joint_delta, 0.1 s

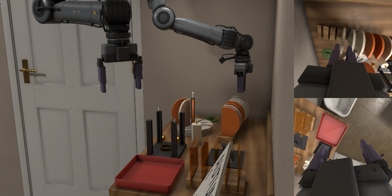R joints -39 -8 13 131 50 -92 -13, 160 -350 1120, 0 0 -100, -78 -62 0, 94. L joints 11 -4 12 68 26 -76 -45, 460 317 982, 0 0 -100, -14 -99 0, 22. Torso joints 787. Base. Camera 542 -1247 1310, -31 92 -23, 95 31 -3

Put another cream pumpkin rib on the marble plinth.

L505498507485494511501500
